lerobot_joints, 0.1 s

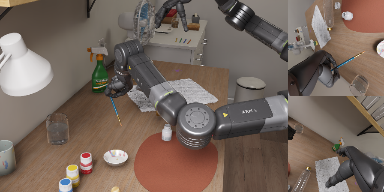R joints 120 23 -66 81 -109 103 -128, 576 -97 377, 0 0 -100, 100 0 0, 96, tips 15 -12 123, 21 106 124, 4 106 125, -13 107 122, -28 104 102. L joints 87 33 -51 73 77 -80 -92, 690 204 176, 69 14 -71, 22 90 38, 0, tips 18 -39 105, 19 -55 107, 6 -45 63, -10 -42 56, -22 -42 51. Torso joints 174. Camera 195 1121 642, 34 -85 -40, -92 -38 4
{"right_j1.pos": 119.8, "right_j2.pos": 22.9, "right_j3.pos": -66.2, "right_j4.pos": 80.5, "right_j5.pos": -109.1, "right_j6.pos": 103.3, "right_j7.pos": -128.0, "right_grip.pos": 100, "right_thumb_x.pos": 14.9, "right_thumb_y.pos": -12.0, "right_thumb_z.pos": 123.1, "right_index_x.pos": 21.1, "right_index_y.pos": 105.6, "right_index_z.pos": 124.2, "right_middle_x.pos": 3.9, "right_middle_y.pos": 106.3, "right_middle_z.pos": 125.3, "right_ring_x.pos": -12.6, "right_ring_y.pos": 106.7, "right_ring_z.pos": 121.6, "right_little_x.pos": -28.2, "right_little_y.pos": 104.3, "right_little_z.pos": 102.2, "left_j1.pos": 87.0, "left_j2.pos": 33.1, "left_j3.pos": -51.1, "left_j4.pos": 72.7, "left_j5.pos": 77.0, "left_j6.pos": -79.8, "left_j7.pos": -92.0, "left_grip.pos": 0, "left_thumb_x.pos": 17.8, "left_thumb_y.pos": -38.9, "left_thumb_z.pos": 105.0, "left_index_x.pos": 19.0, "left_index_y.pos": -54.8, "left_index_z.pos": 107.0, "left_middle_x.pos": 6.5, "left_middle_y.pos": -44.7, "left_middle_z.pos": 62.9, "left_ring_x.pos": -9.9, "left_ring_y.pos": -42.1, "left_ring_z.pos": 56.1, "left_little_x.pos": -21.7, "left_little_y.pos": -41.6, "left_little_z.pos": 50.7, "t1.pos": 173.5}

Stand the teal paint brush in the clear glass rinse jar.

{"right_j1.pos": 119.8, "right_j2.pos": 22.9, "right_j3.pos": -66.2, "right_j4.pos": 80.5, "right_j5.pos": -109.1, "right_j6.pos": 103.3, "right_j7.pos": -128.0, "right_grip.pos": 100, "right_thumb_x.pos": 14.9, "right_thumb_y.pos": -12.0, "right_thumb_z.pos": 123.1, "right_index_x.pos": 21.1, "right_index_y.pos": 105.6, "right_index_z.pos": 124.3, "right_middle_x.pos": 3.9, "right_middle_y.pos": 106.3, "right_middle_z.pos": 125.3, "right_ring_x.pos": -12.6, "right_ring_y.pos": 106.7, "right_ring_z.pos": 121.6, "right_little_x.pos": -28.2, "right_little_y.pos": 104.3, "right_little_z.pos": 102.2, "left_j1.pos": 87.6, "left_j2.pos": 30.8, "left_j3.pos": -49.9, "left_j4.pos": 66.8, "left_j5.pos": 72.2, "left_j6.pos": -69.9, "left_j7.pos": -99.1, "left_grip.pos": 0, "left_thumb_x.pos": 18.0, "left_thumb_y.pos": -42.0, "left_thumb_z.pos": 103.5, "left_index_x.pos": 19.8, "left_index_y.pos": -50.4, "left_index_z.pos": 104.6, "left_middle_x.pos": 6.5, "left_middle_y.pos": -44.6, "left_middle_z.pos": 63.1, "left_ring_x.pos": -10.0, "left_ring_y.pos": -42.4, "left_ring_z.pos": 55.9, "left_little_x.pos": -21.3, "left_little_y.pos": -41.4, "left_little_z.pos": 50.9, "t1.pos": 173.5}
